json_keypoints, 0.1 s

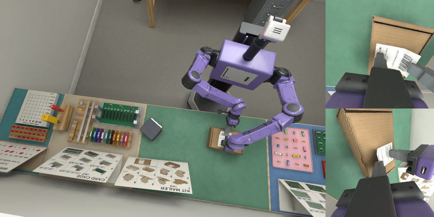R 491 47 110, 67 8 -74, 74 9 67, 0. L 580 58 88, 0 0 -100, -99 -11 0, 0. Base. Camera 795 -285 1243, -27 -11 -96, -33 94 -2
{"right": {"points": [411.0, 37.2, 198.7, 483.6, 45.8, 102.9, 498.5, 47.6, 116.6]}, "left": {"points": [580.0, 58.0, 208.1, 569.8, 57.1, 88.1, 589.6, 59.4, 88.1]}, "base": [0.0, 0.0, 0.000]}

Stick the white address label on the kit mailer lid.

{"right": {"points": [411.0, 37.1, 199.6, 476.0, 45.1, 97.2, 504.4, 48.4, 122.7]}, "left": {"points": [578.9, 58.6, 203.5, 568.8, 57.7, 83.6, 588.7, 60.0, 83.5]}}
